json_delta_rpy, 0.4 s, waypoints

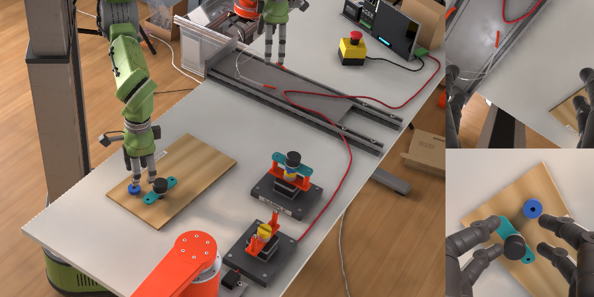R 118 -450 97, 1 0 -100, -24 97 0, 40, tips 18 -28 147, 18 28 147, -18 28 146, -18 -28 147. L 483 -88 227, 0 0 -100, 0 -100 0, 126, tips 18 74 147, 18 -74 147, -18 -74 147, -18 74 147. Base. Camera 135 -1581 1207, 12 73 -67, 99 -10 7

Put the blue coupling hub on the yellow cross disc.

{"right": {"position": {"x": -32.9, "y": 20.1, "z": -26.2}, "rotation": {"roll": -0.2, "pitch": 0.4, "yaw": -4.5}, "thumb": {"thumb_x": 0.0, "thumb_y": -0.6, "thumb_z": -0.1}, "index": {"index_x": 0.0, "index_y": 0.4, "index_z": 0.0}, "middle": {"middle_x": 0.0, "middle_y": 0.1, "middle_z": -0.1}, "ring": {"ring_x": 0.0, "ring_y": 0.7, "ring_z": 0.1}}, "left": {"position": {"x": 0.0, "y": -0.1, "z": 0.0}, "rotation": {"roll": -0.1, "pitch": -0.1, "yaw": 0.0}}, "base": {"forward": 0.1, "left": 0.0, "turn_left": 0.0}}
